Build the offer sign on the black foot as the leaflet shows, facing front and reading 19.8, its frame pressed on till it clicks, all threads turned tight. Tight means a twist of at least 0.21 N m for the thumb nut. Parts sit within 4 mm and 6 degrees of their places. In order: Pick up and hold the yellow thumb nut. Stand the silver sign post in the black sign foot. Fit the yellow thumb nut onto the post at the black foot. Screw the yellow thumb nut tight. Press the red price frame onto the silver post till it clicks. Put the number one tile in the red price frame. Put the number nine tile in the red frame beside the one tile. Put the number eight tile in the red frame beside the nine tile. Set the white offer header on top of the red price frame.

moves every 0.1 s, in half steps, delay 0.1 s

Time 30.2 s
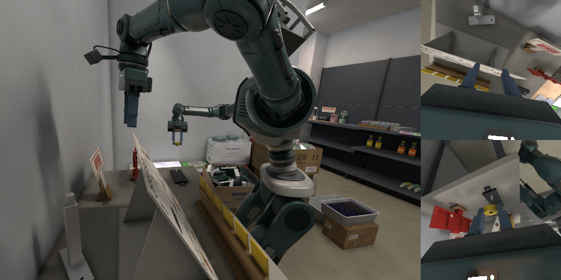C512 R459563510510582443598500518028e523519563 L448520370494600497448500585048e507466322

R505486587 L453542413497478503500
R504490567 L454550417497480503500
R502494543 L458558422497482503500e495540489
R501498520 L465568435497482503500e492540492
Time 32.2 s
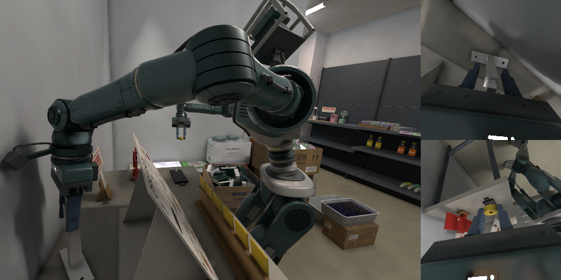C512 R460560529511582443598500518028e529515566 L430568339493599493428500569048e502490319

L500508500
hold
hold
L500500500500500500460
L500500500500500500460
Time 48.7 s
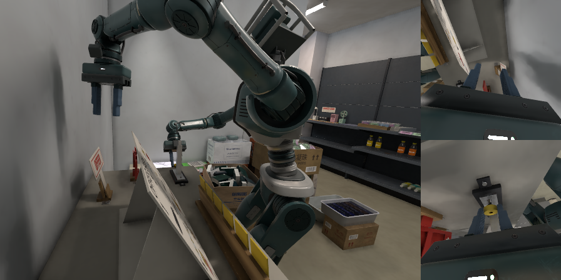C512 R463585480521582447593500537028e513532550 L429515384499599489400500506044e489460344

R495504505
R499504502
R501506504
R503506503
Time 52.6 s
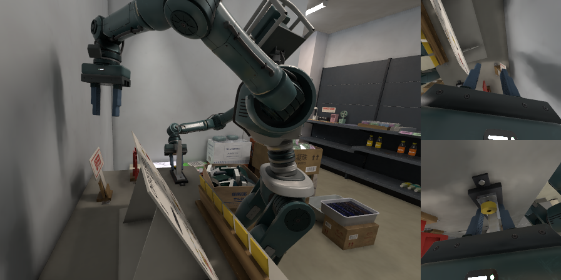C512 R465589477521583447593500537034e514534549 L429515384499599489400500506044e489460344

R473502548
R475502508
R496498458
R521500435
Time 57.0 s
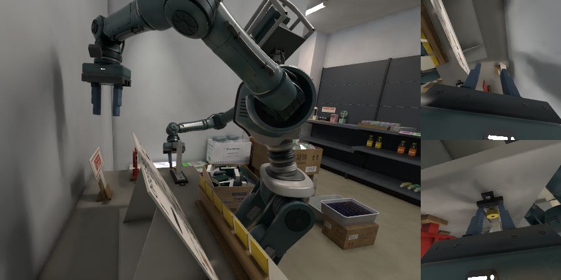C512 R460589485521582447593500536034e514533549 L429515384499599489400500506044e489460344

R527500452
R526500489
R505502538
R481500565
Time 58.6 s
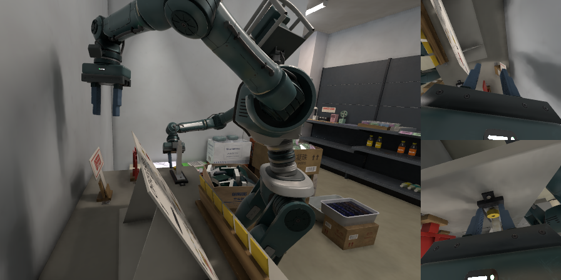C512 R460589485521582447593500536034e514533549 L429515384499599489400500506044e489460344

R532498438
R528498481
R506502525
R482500544
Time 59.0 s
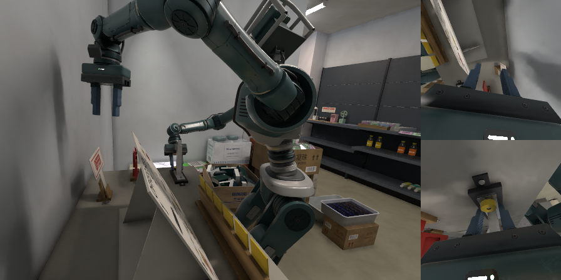C512 R464589476521583448593500537034e514534549 L429515384499599489400500506044e489460344

R480502536
R493500504
R499500488
hold
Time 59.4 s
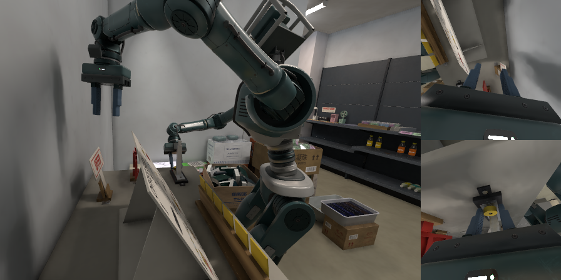C512 R463589481521582447593500536034e514533550 L429515384499599489400500506044e489460344

hold
hold
R500500500500500500466
hold
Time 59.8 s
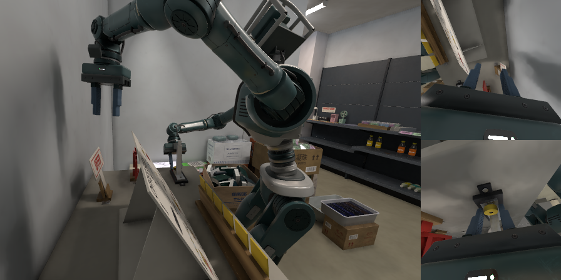C512 R463589480521582447593500536034e514533549 L429515384499599489400500506044e489460344

hold
hold
R500500500500502500500
R500500500500508500500
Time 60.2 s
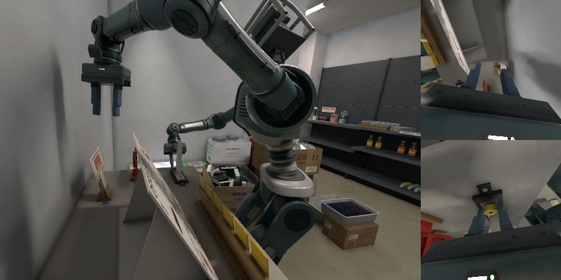C512 R463589480521582447593500536028e514533549 L429515384499599489400500506044e489460344

R500500500500514500500
R500500500500518500500
R500500500500516500500
R500500500500510500500
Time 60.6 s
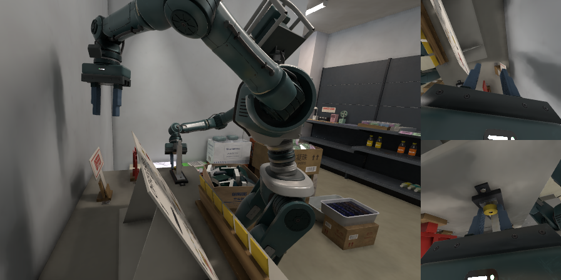C512 R463589480515583446596500527028e516533551 L429515384499599489400500506044e489460344

R500500500500508500500
R500500500500506500500
R500500500498506500500
R500500500498506500500
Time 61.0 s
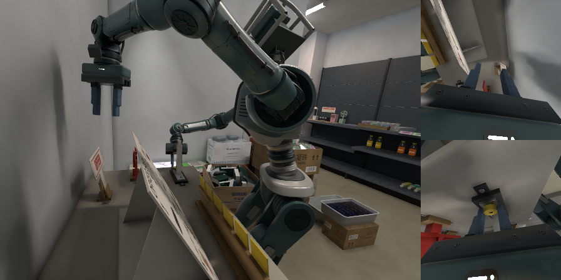C512 R463589480512583445598500521027e517533552 L429515384499599489400500506044e489460344

R500500500500508500500
R500500500500512500500
R500500500500514500500
R500500500500496500500
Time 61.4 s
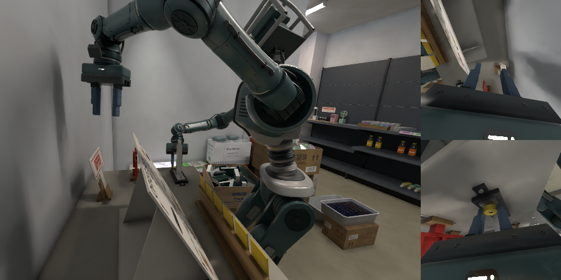C512 R463589480508582444599500515027e518533553 L429515384499599489400500506044e489460344

R500500500500492500500
hold
hold
hold
R500500500500498500519
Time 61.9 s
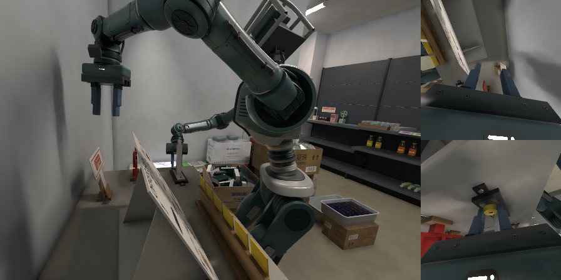C512 R463589480510582444599500517027e518533553 L429515384499599489400500506044e489460344

hold
hold
hold
hold
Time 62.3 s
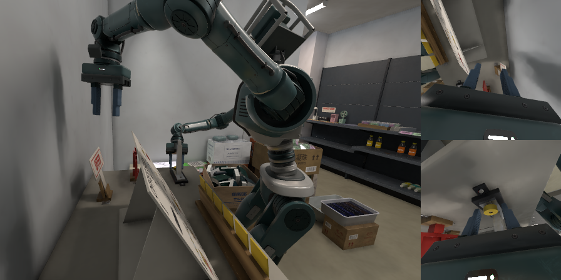C512 R463589480510582444598500518046e518533553 L429515384499599489400500506044e489460344

hold
R500478500
R499456502502500500490
R489438507509498502500
R474428511515494502500
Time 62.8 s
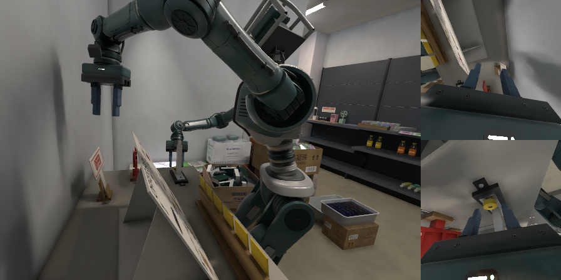C512 R462584480510583445598500518046e518531554 L429515384499599489400500506044e489460344

R452426514522492505500
R431430513524492506500
R419438506526492506500
R413446497528492505500
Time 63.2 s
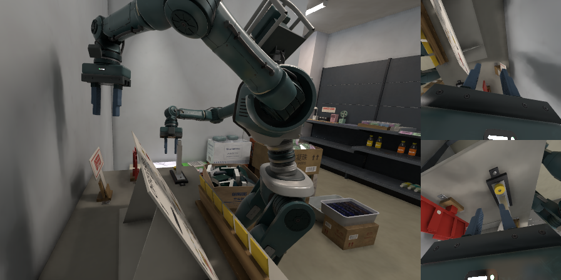C512 R452568483509590458597501523036e507523550 L429515384499599489400500506044e489460344

R410454479529492507500
R414462462527490510500
R424472445527490510500
R434480432525492510500
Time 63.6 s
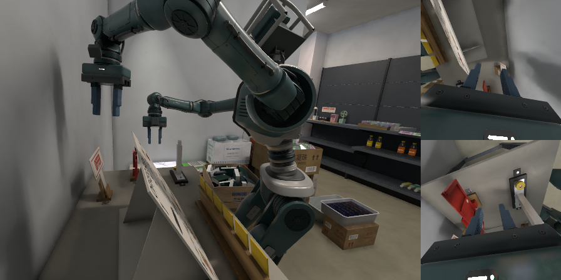C512 R433557479507597479596500530036e490513532 L429515384499599489400500506044e489460344

R448492424523492509500
R465504426518494508500
R481516447512496507500
R490520469507498504500
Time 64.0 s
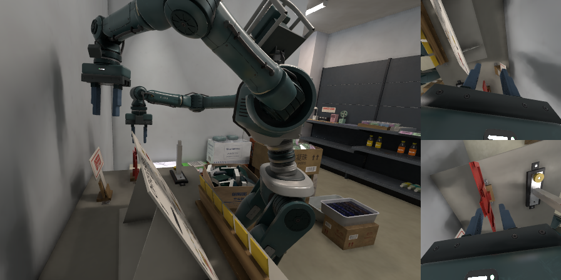C512 R422554466503600495594499535036e481506509 L429515384499599489400500506044e489460344

R497514486
hold
hold
hold
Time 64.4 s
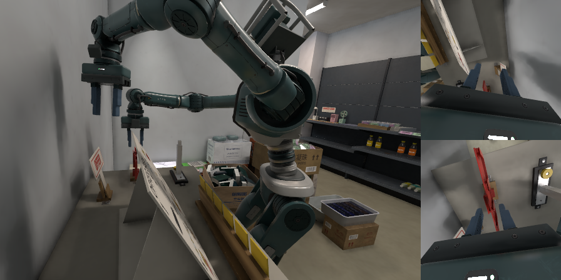C512 R420557460500600500593500536036e480506503 L429515384499599489400500506044e489460344

R494500500
R490502500500498500500
R492520500
R496544499
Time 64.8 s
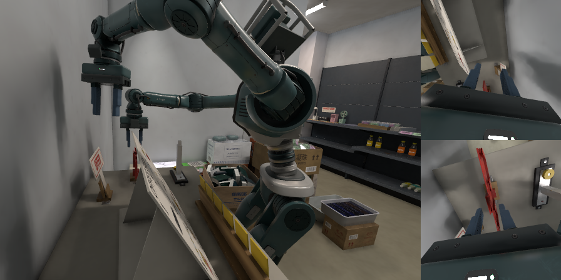C512 R418558460500600500593500537036e480506502 L429515384499599489400500506044e489460344

R498558500
R500560500
R500560500
R500558498
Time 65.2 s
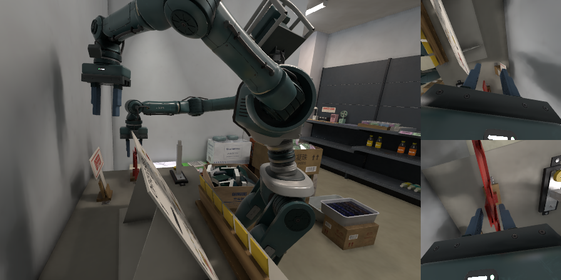C512 R418569460501600500593499537036e480511500 L429515384499599489400500506044e489460344

R500552498
R500542500
R500524500
hold
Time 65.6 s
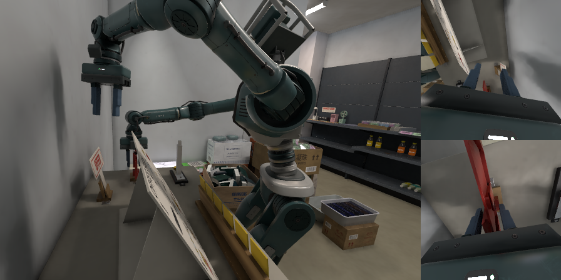C512 R418581460501600500593499537036e481516498 L429515384499599489400500506044e489460344

hold
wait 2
R498498500500500500464
hold
R500500500
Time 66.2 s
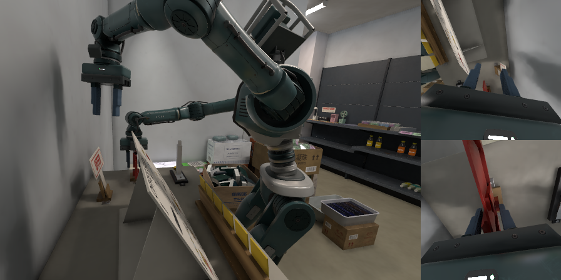C512 R418581460500600500593500537033e482516497 L429515384499599489400500506044e489460344

hold
hold
hold
R500496500
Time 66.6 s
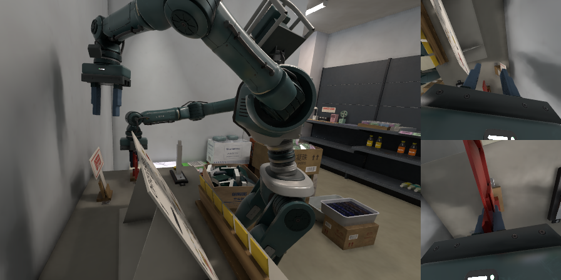C512 R418581460500600500593500537010e482516497 L429515384499599489400500506044e489460344

R500478500
R502456500
R507436502
R516426504
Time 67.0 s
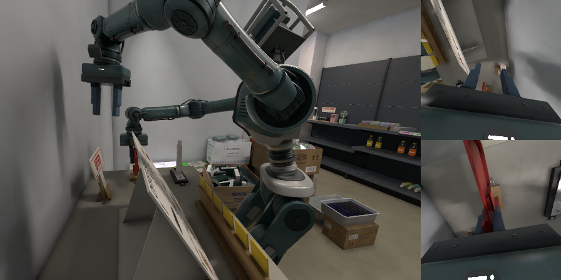C512 R418574460500600500593500537010e481514499 L429515384499599489400500506044e489460344

R535420508
R554418511
R572420515
R579426517
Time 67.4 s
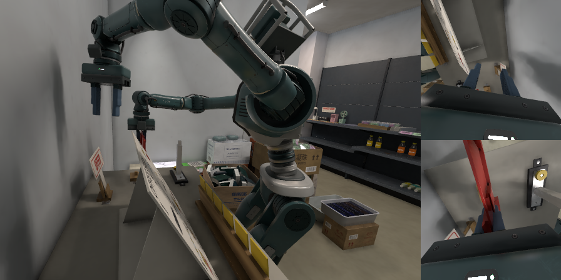C512 R427557462500600500593500537010e481508511 L429515384499599489400500506044e489460344

R583432518
R587436517e519470559
R591442518502500500500e520454557
R591448518e523450552 Le502500500
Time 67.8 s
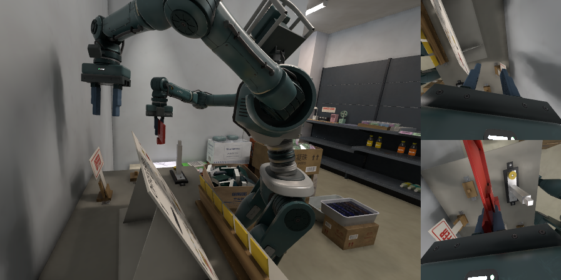C512 R446542465499600500593501537010e485502525 L429515384499599489400500506044e489460344

R584460516e521468542
R574474515e522474538
R550492510e517478529
R528506505e510488514
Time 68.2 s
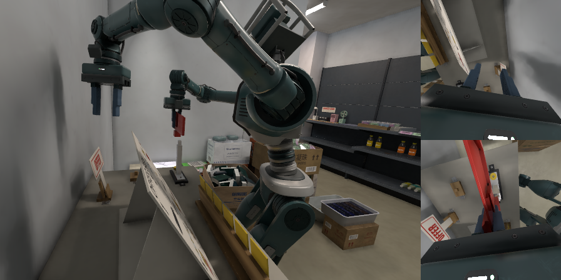C512 R463534469499600500593501537010e490494536 L429516384499599489400500506044e489460344

R513506501e503494503
R504504499500500498500e500500500
hold
hold
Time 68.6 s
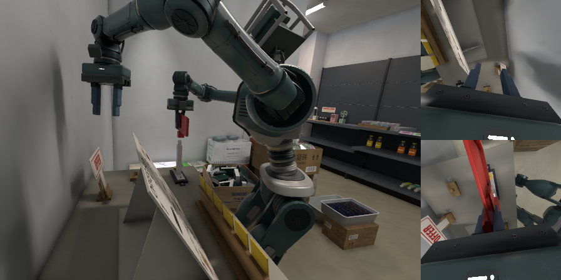C512 R466535469500600500593500537010e492492538 L429515384499599489400500506044e489460344

hold
R498502500
R497506503
R497510503498500500500
R497510503
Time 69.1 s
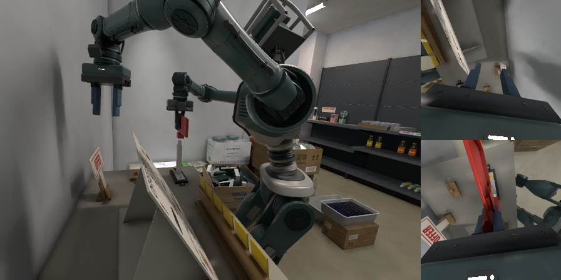C512 R465536469500600500593500537010e492493538 L429515384499599489400500506044e489460344

R497510503
R498510500
R500510500
R500510500
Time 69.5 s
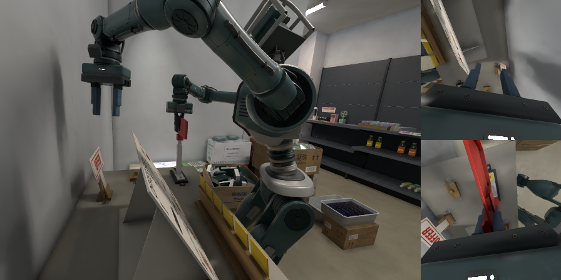C512 R465539470500600499593500537010e492494539 L429515384499599489400500506044e489460344

R500510500
R500512500500500500500
R500514502
R500512502
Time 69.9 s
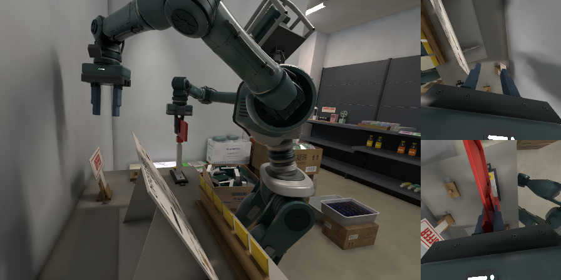C512 R465541469500600499593500537010e492496539 L429515384499599489400500506044e489460344

R500512502
R500510502
R500510502
R500512502
